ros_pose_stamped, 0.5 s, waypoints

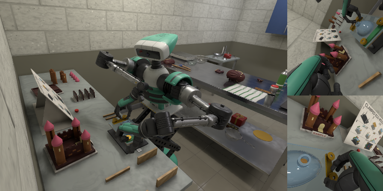R 341 64 90, 0 -1 -100, 87 -50 1, 26, tips 27 26 124, 24 64 124, 6 70 125, -10 42 57, -22 42 52. L 519 367 187, 39 -13 -91, -4 99 -16, 16, tips 17 -26 107, 17 -69 108, 6 -44 74, -10 -40 66, -21 -39 60. Base. Camera 770 787 658, -55 -70 -45, -80 59 7
right_pose: {position: {x: 0.3410, y: 0.0640, z: 0.0904}, orientation: {x: 0.865, y: 0.502, z: -0.001, w: 0.007}}
right_gripper: {position: 0.0258}
right_thumb: {thumb_x: 0.0269, thumb_y: 0.0259, thumb_z: 0.1237}
right_index: {index_x: 0.0239, index_y: 0.0638, index_z: 0.1242}
right_middle: {middle_x: 0.0057, middle_y: 0.0696, middle_z: 0.1247}
right_ring: {ring_x: -0.0103, ring_y: 0.0420, ring_z: 0.0571}
right_little: {little_x: -0.0220, little_y: 0.0418, little_z: 0.0517}
left_pose: {position: {x: 0.5194, y: 0.3668, z: 0.1869}, orientation: {x: -0.038, y: 0.976, z: -0.077, w: 0.199}}
left_gripper: {position: 0.0156}
left_thumb: {thumb_x: 0.0170, thumb_y: -0.0256, thumb_z: 0.1066}
left_index: {index_x: 0.0170, index_y: -0.0687, index_z: 0.1080}
left_middle: {middle_x: 0.0064, middle_y: -0.0438, middle_z: 0.0743}
left_ring: {ring_x: -0.0100, ring_y: -0.0399, ring_z: 0.0658}
left_little: {little_x: -0.0211, little_y: -0.0388, little_z: 0.0597}
base: {forward: 0.0000, left: 0.0000, turn_left: 0.000}

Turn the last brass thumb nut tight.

right_pose: {position: {x: 0.3393, y: 0.0603, z: 0.0899}, orientation: {x: 0.495, y: 0.869, z: -0.009, w: 0.005}}
right_gripper: {position: 0.0375}
right_thumb: {thumb_x: 0.0143, thumb_y: 0.0205, thumb_z: 0.1240}
right_index: {index_x: 0.0239, index_y: 0.0717, index_z: 0.1252}
right_middle: {middle_x: 0.0067, middle_y: 0.0723, middle_z: 0.1255}
right_ring: {ring_x: -0.0103, ring_y: 0.0407, ring_z: 0.0630}
right_little: {little_x: -0.0209, little_y: 0.0392, little_z: 0.0586}
left_pose: {position: {x: 0.5186, y: 0.3661, z: 0.1873}, orientation: {x: -0.038, y: 0.976, z: -0.076, w: 0.199}}
left_gripper: {position: 0.0155}
left_thumb: {thumb_x: 0.0169, thumb_y: -0.0248, thumb_z: 0.1067}
left_index: {index_x: 0.0167, index_y: -0.0687, index_z: 0.1079}
left_middle: {middle_x: 0.0064, middle_y: -0.0438, middle_z: 0.0744}
left_ring: {ring_x: -0.0101, ring_y: -0.0396, ring_z: 0.0655}
left_little: {little_x: -0.0214, little_y: -0.0392, little_z: 0.0591}
base: {forward: -0.0001, left: -0.0001, turn_left: 0.000}
